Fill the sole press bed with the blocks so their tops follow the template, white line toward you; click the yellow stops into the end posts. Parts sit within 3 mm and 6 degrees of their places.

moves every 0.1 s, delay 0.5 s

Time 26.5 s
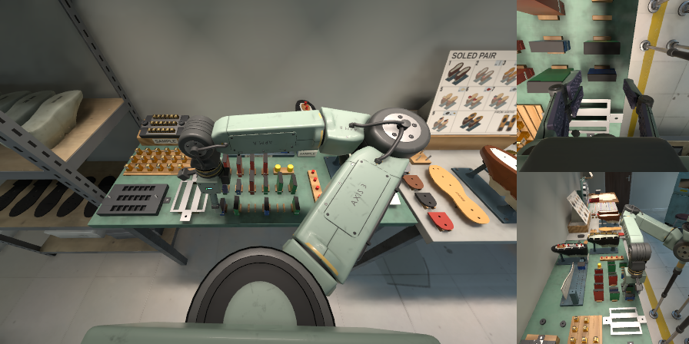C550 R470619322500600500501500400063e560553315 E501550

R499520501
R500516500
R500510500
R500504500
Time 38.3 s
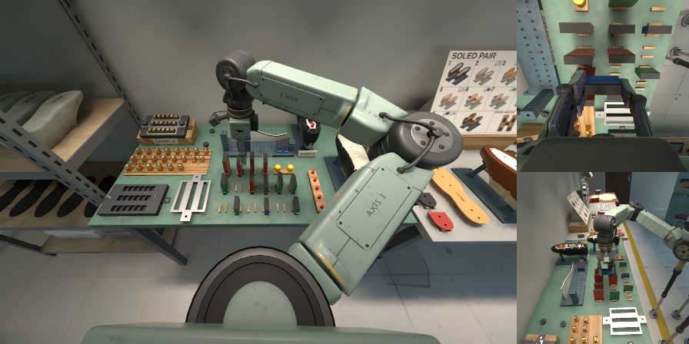C550 R489597355499600499501499400050e566551308 E501550

R527520539
R525524537
R520527531
R514528522
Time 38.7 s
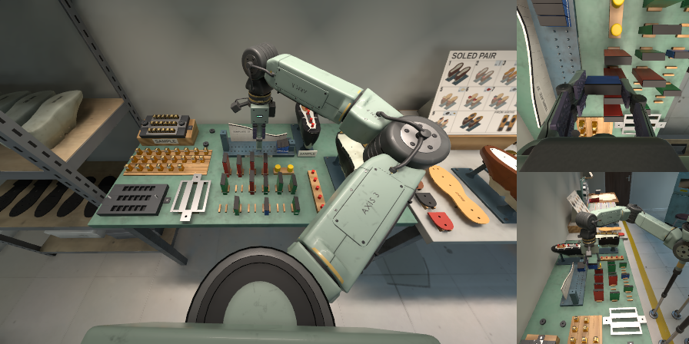C550 R502599373499600499501499400050e565554310 E501550

R508523512
R503516505
R501507502
R500502500
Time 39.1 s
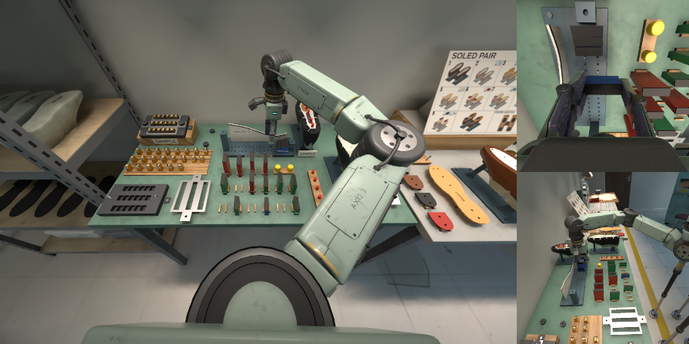C550 R513608390499600499501499400050e562559314 E501550

hold
hold
R501503500
R502507500
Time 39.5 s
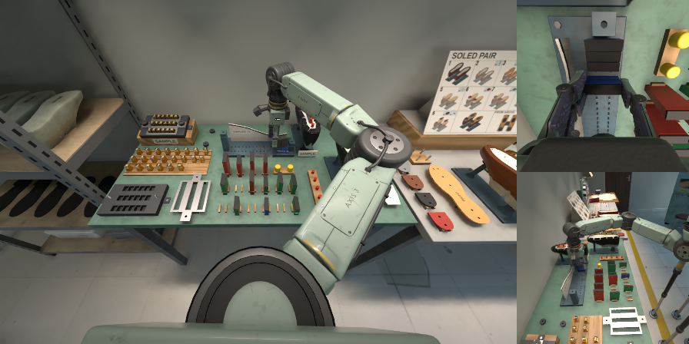C550 R516617395500600500501500400050e561564316 E501550

R503509500
R502509500
R501508499
R501506499
R501506500
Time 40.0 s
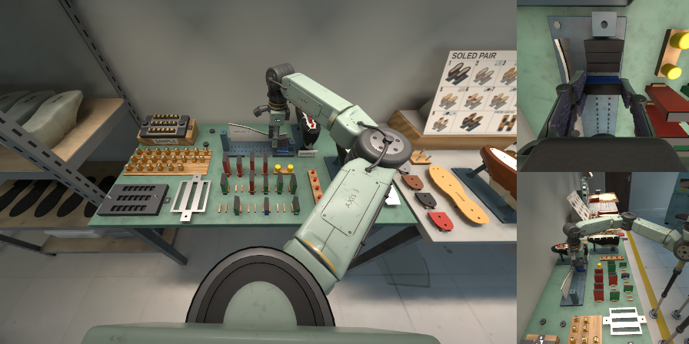C550 R517617395500600500501500400050e561564316 E501550

R500506500
R500505500
R500504500
R500503500
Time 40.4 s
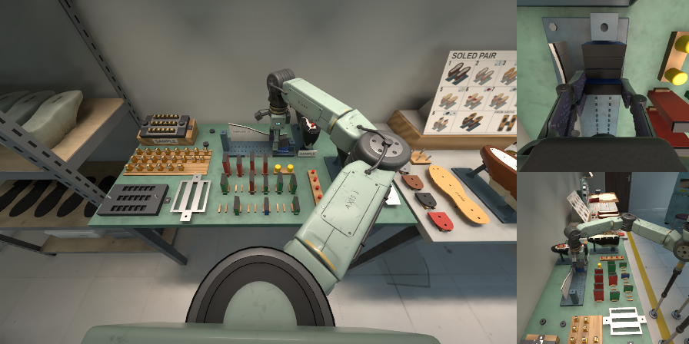C550 R517621394500600500501500400050e562566316 E501550

hold
hold
R500501500500500500513
hold
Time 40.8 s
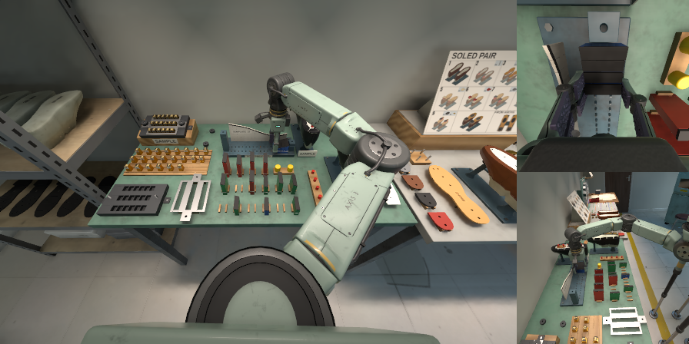C550 R518624394500600500501500400050e562567316 E501550

hold
hold
hold
hold
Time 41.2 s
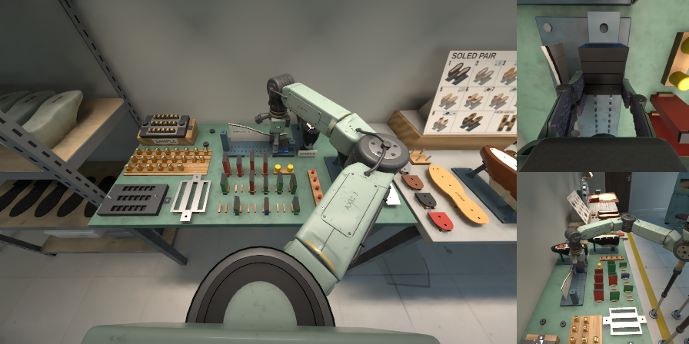C550 R518625395500600500501500400050e562568316 E501550

R500494500
R500483500
R500470499
R500458498
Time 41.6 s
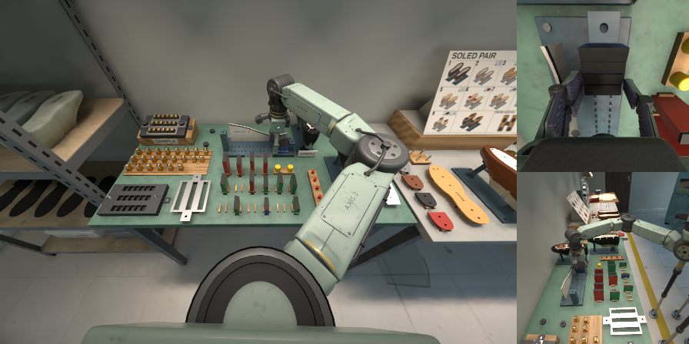C550 R518625394500600500501500400063e562568316 E501550

R498459487
R495471469e514489483
R493483454
R492492449500500500500
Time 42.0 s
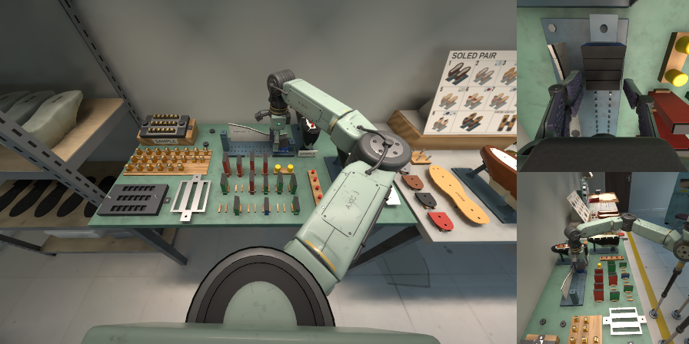C550 R518620394500600500501500400063e562566316 E501550

R492497448
R492500447
R492502449
R492504448
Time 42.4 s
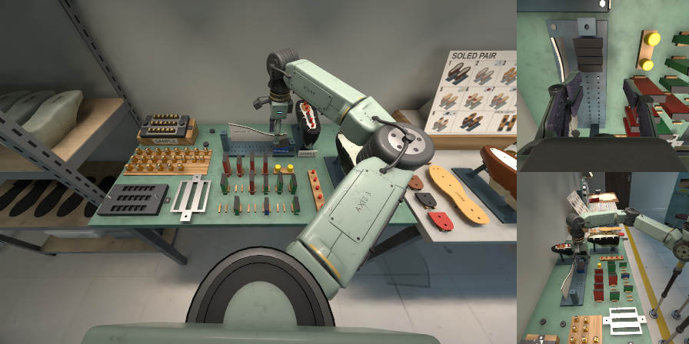C550 R516605385500600501501501400063e564559312 E501550

R491506448
R492508449
R492511449
R492514450
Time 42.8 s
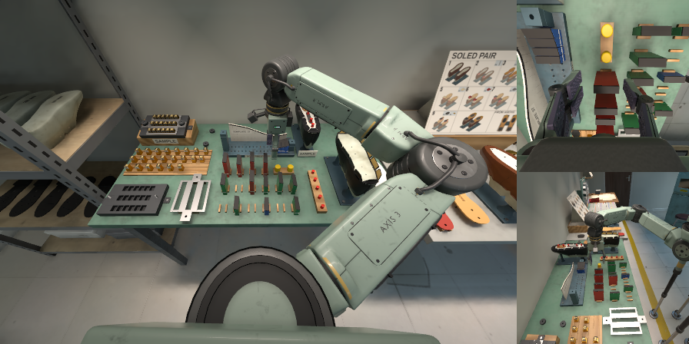C550 R513603363500600501501501400063e574557300 E501550

R492518456
R495522468
R497523479
R498518491
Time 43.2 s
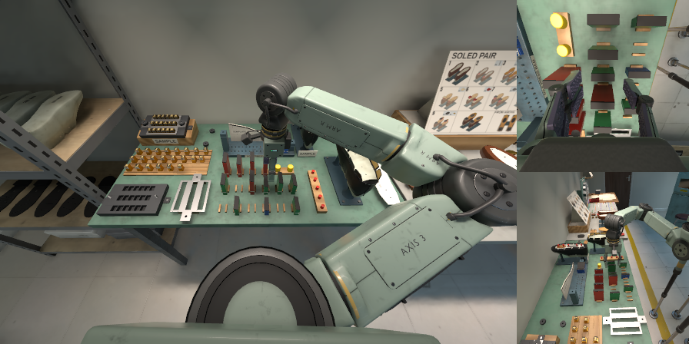C550 R510606341500600501501501400063e581557288 E501550

R499511498
hold
hold
hold
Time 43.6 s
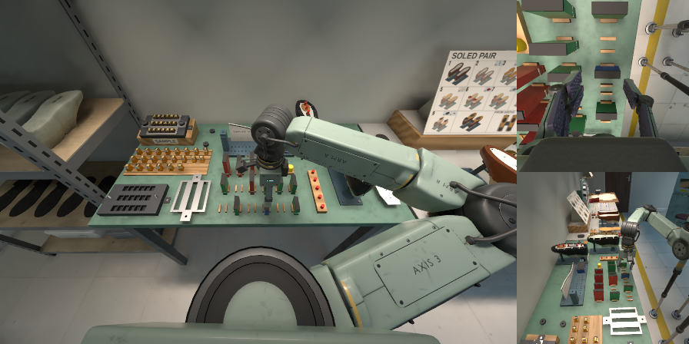C550 R507614324500600501501501400063e585560279 E501550

R500511501
R500521501500500500495
R500521500
R500517500
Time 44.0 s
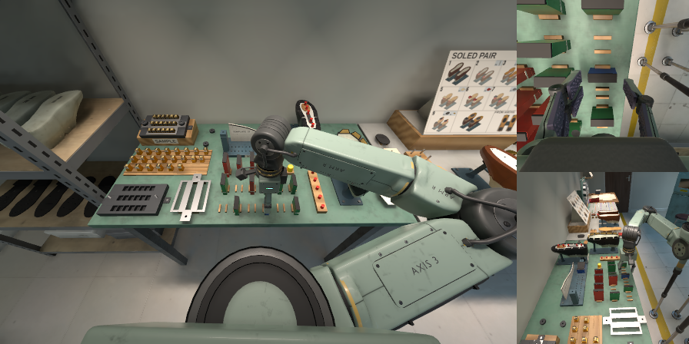C550 R507618323500600500501500400063e586563279 E501550

R500511500
R500504500
R500501500
hold
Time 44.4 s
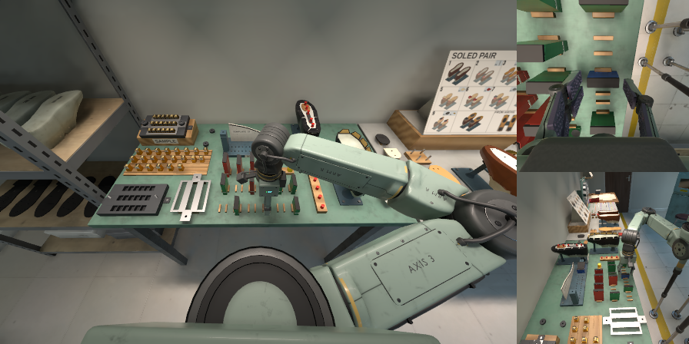C550 R507624323500600500501500400061e586565279 E501550

R500500500500500500487
hold
hold
hold
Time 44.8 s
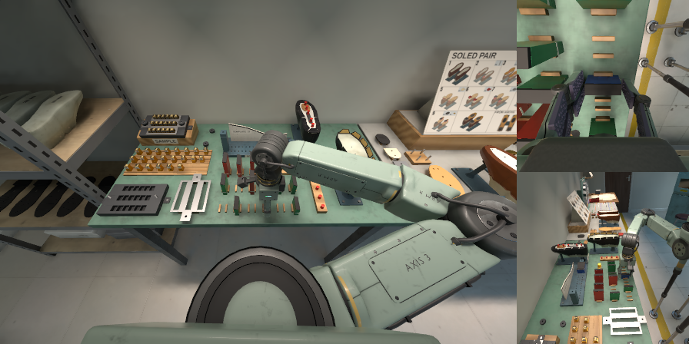C550 R507628323500600500501500400058e586567279 E501550

hold
hold
R500494500
R500483500
R500468500
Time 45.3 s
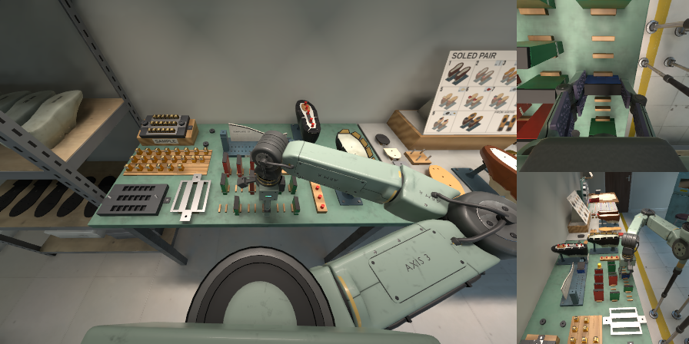C550 R507628323500600500501500400050e586567279 E501550

R500454500
R501452509
R502457525
R503467540
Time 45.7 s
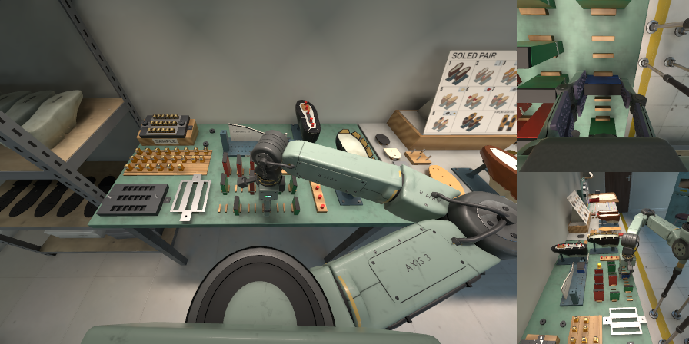C550 R507627323500600500501500400050e586567279 E501550

R504480549
R504489554
R504495555
R505499555
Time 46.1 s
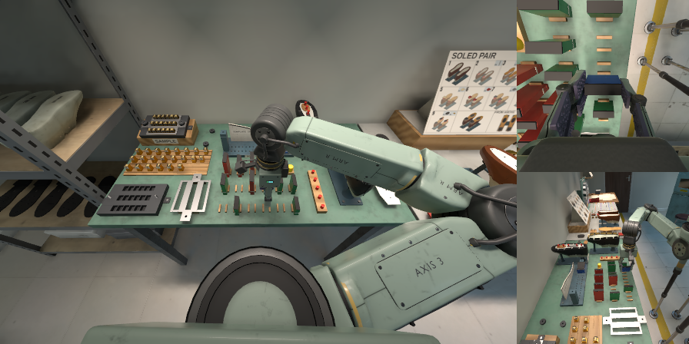C550 R507610325500600501501501400050e585559279 E501550

R505502557
R505506556
R505509555
R505514555
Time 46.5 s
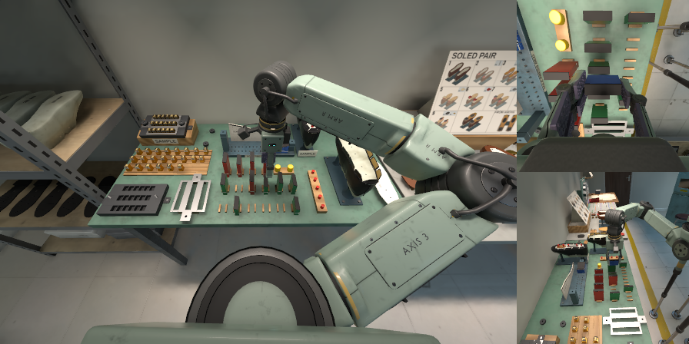C550 R508599344499600499501499400050e579554290 E501550

R504520553
R504526545
R503530530
R502528516
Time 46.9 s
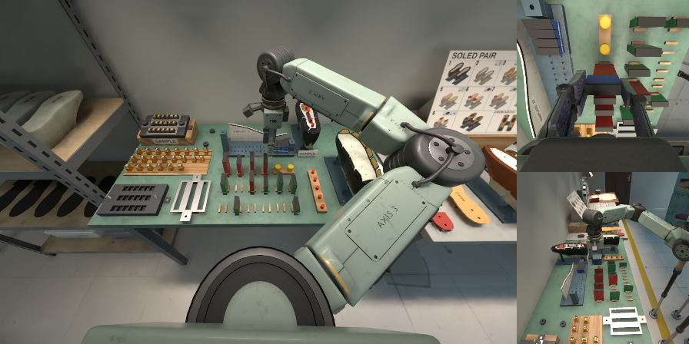C550 R510600368499600499501499400050e571554303 E501550

R501521507
R500513502
R500505500
hold
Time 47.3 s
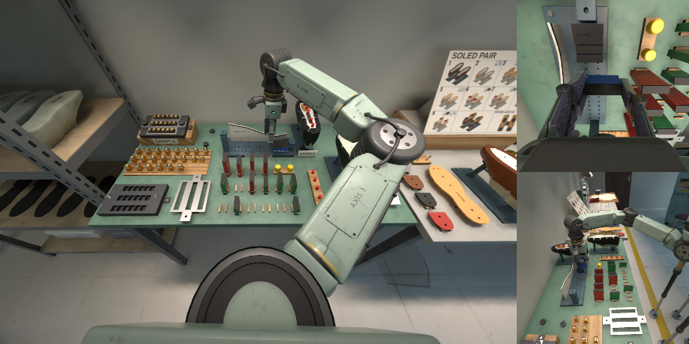C550 R512607390499600499501499400050e561559316 E501550

hold
R502503500
R503506500
R503508500
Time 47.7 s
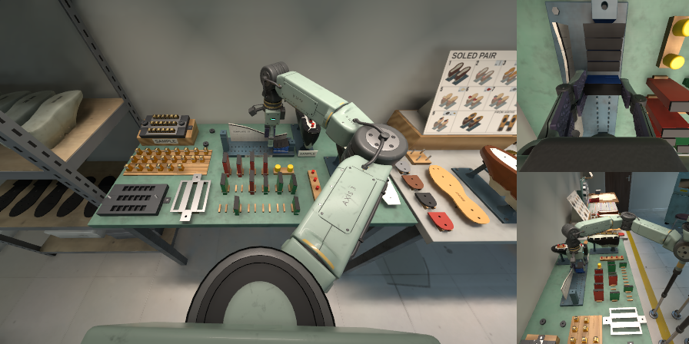C550 R512617395500600500501500400050e559563318 E501550

R503507499
R502507499
R501506500
R500506500
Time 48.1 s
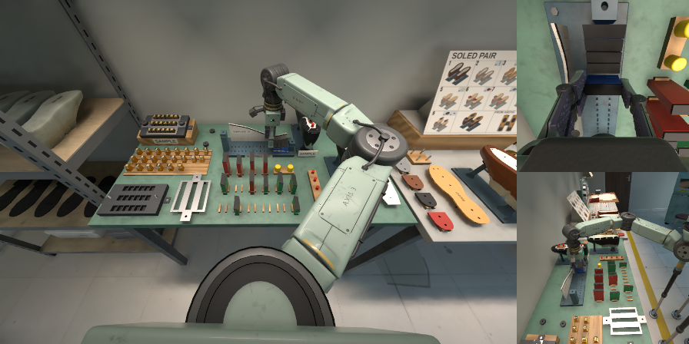C550 R513618395500600500501500400050e560564318 E501550

R500505500
R500505500
R500505500
hold
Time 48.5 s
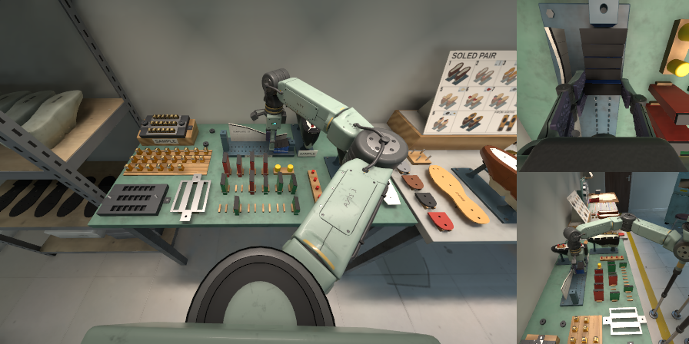C550 R514621394500600500501500400050e561565317 E501550

hold
R500501500500500500513
hold
hold
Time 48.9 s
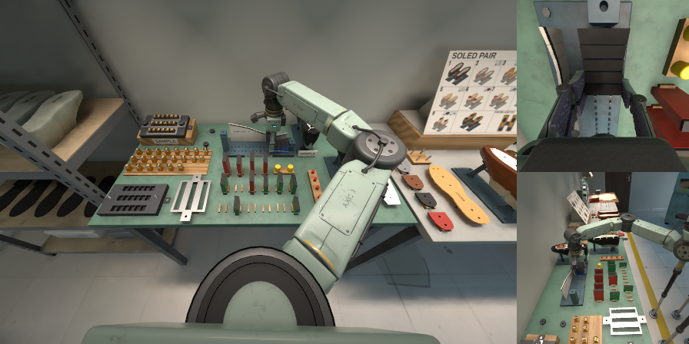C550 R514623394500600500501500400050e561567317 E501550

hold
R500498500
R500489500
R500477500
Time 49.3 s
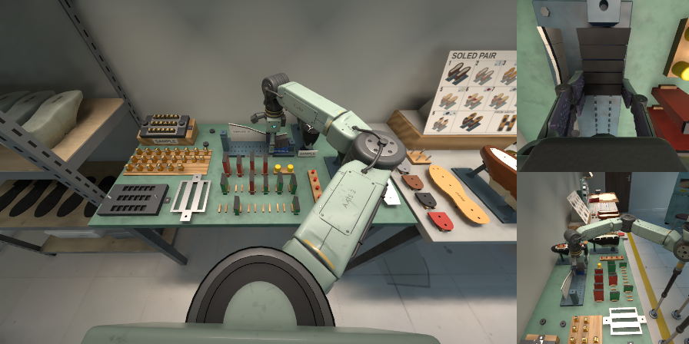C550 R514624394500600500501500400051e561567317 E501550

R500462499
R501454495
R505459480e510483486
R509473464
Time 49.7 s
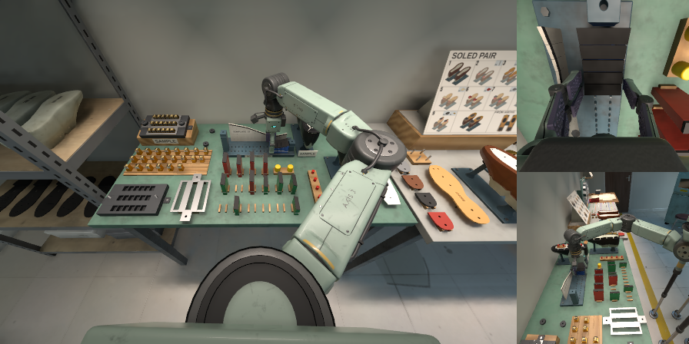C550 R514623394500600500501500400063e561567317 E501550

R512485454
R513494450
R513501449
R513504447
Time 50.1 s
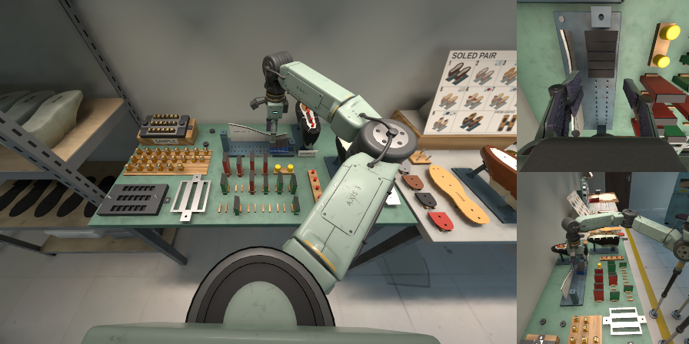C550 R514607392500600501501501400063e560559316 E501550

R513506448
R513508449
R513511449
R512512449
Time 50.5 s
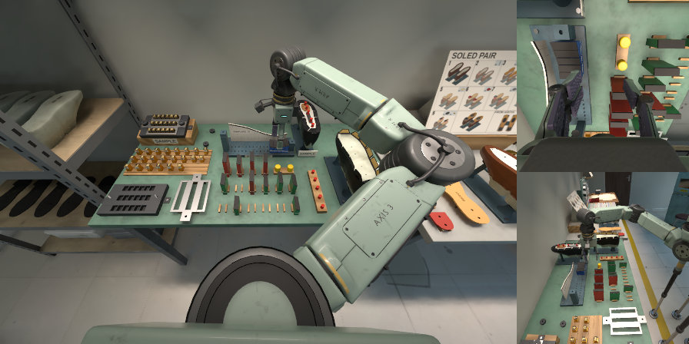C550 R519601373500600501501501400063e571556303 E501550

R512514449
R512516451
R510518460
R507520470
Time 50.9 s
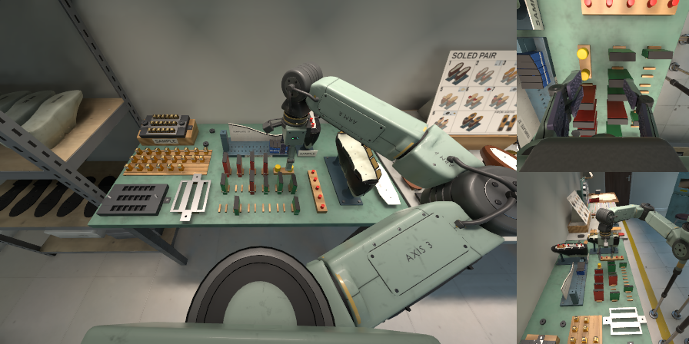C550 R525603350500600501501501400063e582558285 E501550

R503518484
R501514495
R500508499
hold
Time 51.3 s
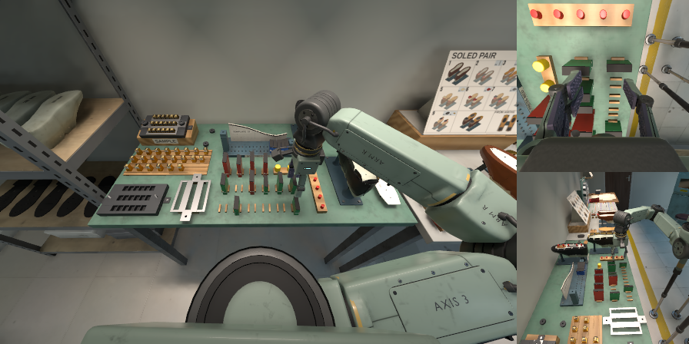C550 R530609329500600501501501400063e589563264 E501550

hold
hold
R500511501
R500521501500500500495
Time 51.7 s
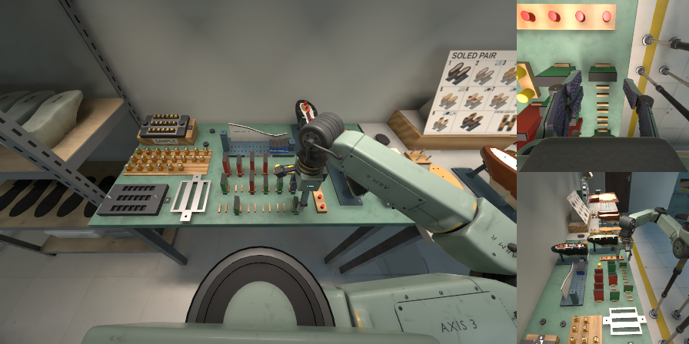C550 R532616323500600500501500400063e591567255 E501550

R500522500
R500518500
R500511500
R500505500
hold
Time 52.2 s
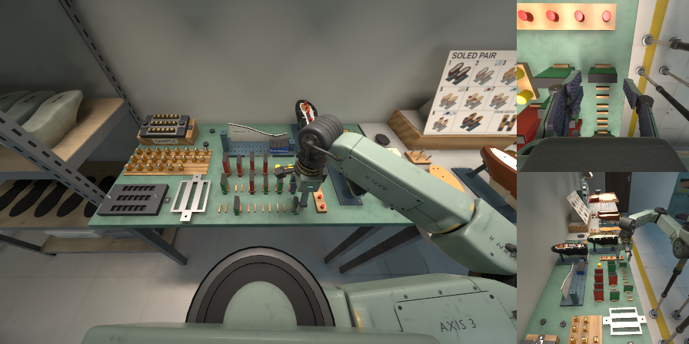C550 R532618323500600500501500400063e591569256 E501550

hold
R500500500500500500487
hold
hold
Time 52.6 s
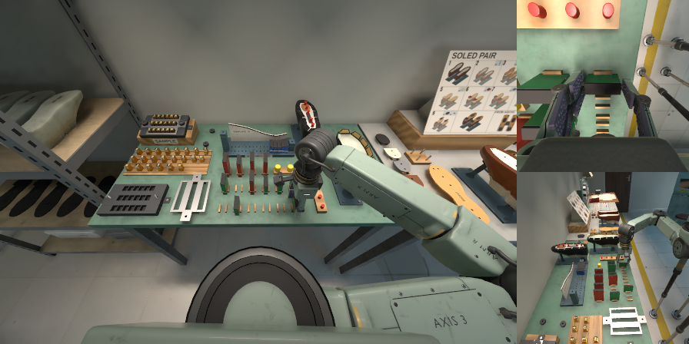C550 R532626323500600500501500400058e591573255 E501550

hold
R500498500
R500489500
R500478500
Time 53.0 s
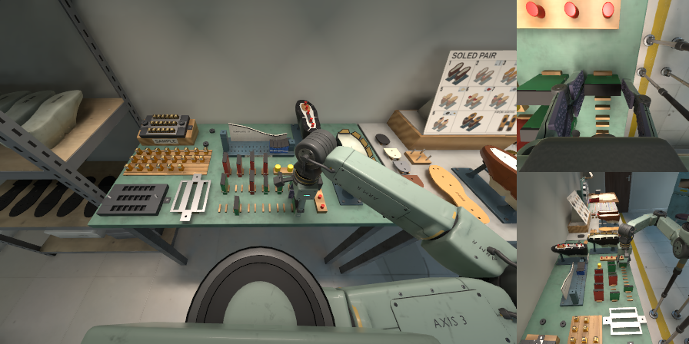C550 R532627323500600500501500400057e591573255 E501550

R500465501
R499457505
R494460519e494469521
R489471533e490464533
